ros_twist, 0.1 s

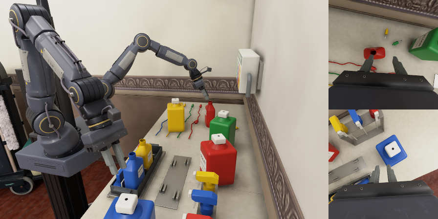R 438 -340 252, 35 -13 -93, -35 -94 0, 20. L 605 484 212, 46 5 -89, 11 -99 0, 56. Base. Camera 707 -747 593, -28 89 -35, 96 28 -4

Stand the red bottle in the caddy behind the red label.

right_twist: {linear: {x: 0.003, y: 0.005, z: 0.000}, angular: {x: 0.00, y: 0.00, z: 0.00}}
right_gripper: {position: 0.020}
left_twist: {linear: {x: 0.056, y: 0.103, z: -0.056}, angular: {x: 0.02, y: -0.03, z: 0.14}}
left_gripper: {position: 0.056}
cmd_vel: {linear: {x: 0.000, y: 0.000}, angular: {z: 0.00}}
